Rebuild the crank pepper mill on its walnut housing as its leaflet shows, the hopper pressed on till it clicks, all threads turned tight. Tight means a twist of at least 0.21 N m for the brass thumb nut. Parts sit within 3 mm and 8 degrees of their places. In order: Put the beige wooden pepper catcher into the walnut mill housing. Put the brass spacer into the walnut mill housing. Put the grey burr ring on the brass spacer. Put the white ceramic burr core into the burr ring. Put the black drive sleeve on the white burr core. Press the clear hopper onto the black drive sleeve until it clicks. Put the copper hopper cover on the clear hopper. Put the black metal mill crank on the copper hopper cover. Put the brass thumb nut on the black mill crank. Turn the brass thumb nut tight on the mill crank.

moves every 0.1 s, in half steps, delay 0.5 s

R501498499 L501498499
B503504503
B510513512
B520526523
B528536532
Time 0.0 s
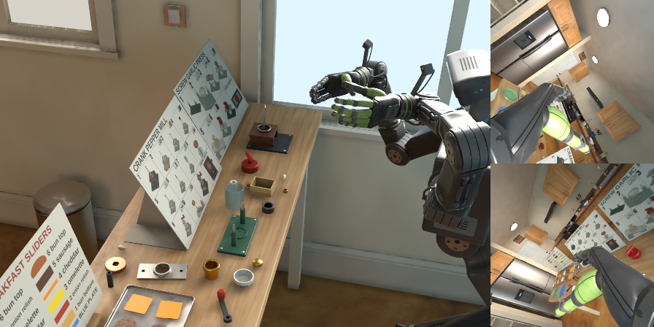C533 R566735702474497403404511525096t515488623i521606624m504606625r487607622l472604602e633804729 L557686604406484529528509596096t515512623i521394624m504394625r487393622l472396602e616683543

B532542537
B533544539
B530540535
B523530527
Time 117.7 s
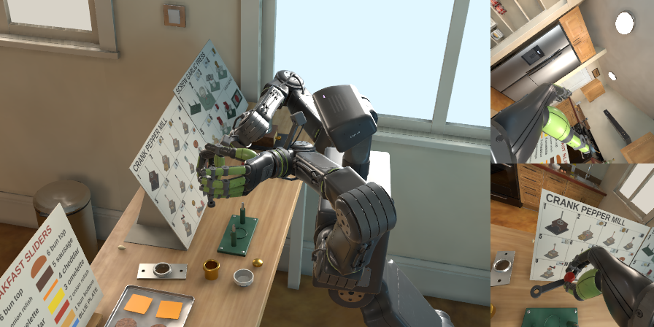C533 R476772645484596478418500557014t515532624i524562626m506560625r490542556l478541551e540737711 L481686533401484504502509600096t515512623i521394624m504394625r487393622l472396602e554683489

R546494600501504499500
R549496600501504499500
R549498600500506500500e597536480
R552500597500506500500e588538476
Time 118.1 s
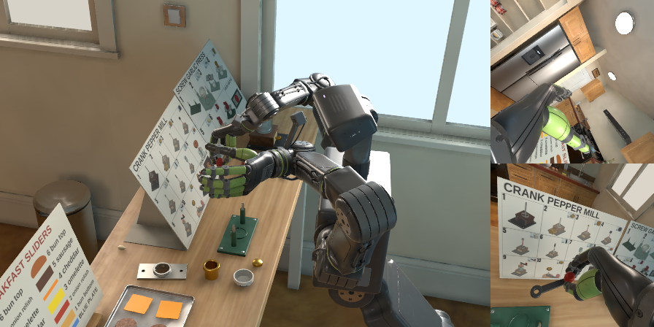C533 R484770665483596478419500559014t515532624i524562626m506560625r490542556l478541551e561743717 L482686533401484504502509600096t515512623i521394624m504394625r487393622l472396602e554683489

R552502597500506500500
R549502597503506500500
R544502599503506500500
R537498603501506499500e527514485
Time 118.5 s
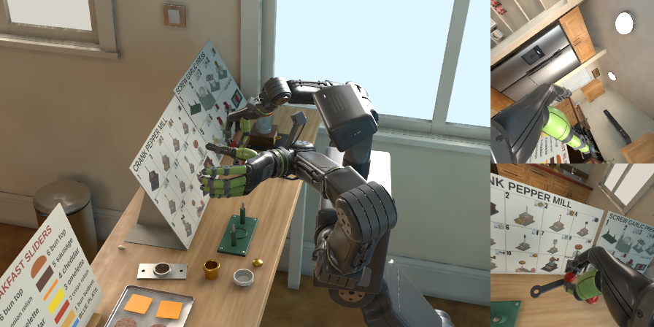C533 R496770690483596479421500561014t515532624i524562626m506560625r490542556l478541551e590753715 L482686533401484504502509600096t515512623i521394624m504394625r487393622l472396602e554683489

R527494607e509512495
R520494608500504500500
R516492609500506500500
R515490608503506500500
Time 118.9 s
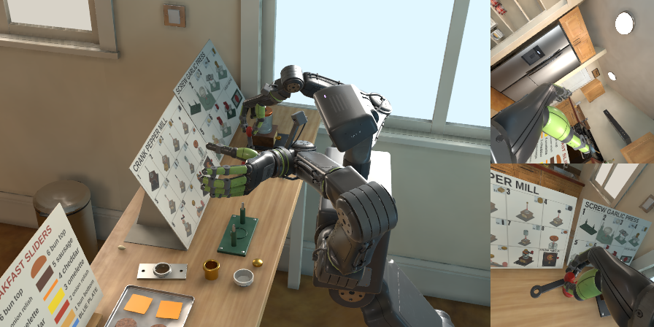C533 R508771712482596480424499565014t515532624i524562626m506560625r490542556l478541551e604758710 L482686533401484504502509600096t515512623i521394624m504394625r487393622l472396602e554683489

R515492608503506500500
R515494608e467492515
R515494608501506499500e459490517
R513496606501506499500
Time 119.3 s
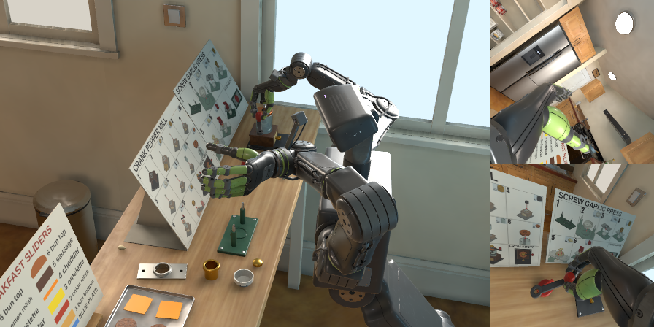C533 R514770735481596480426500567014t515532624i524562626m506560625r490542556l478541551e605759709 L482686533401484504502509600096t515512623i521394624m504394625r487393622l472396602e554683489

R512498599t503517495i498489496m500494498r500501500l500501500
R509498585503504500500
R508500569503506500500
R506502552
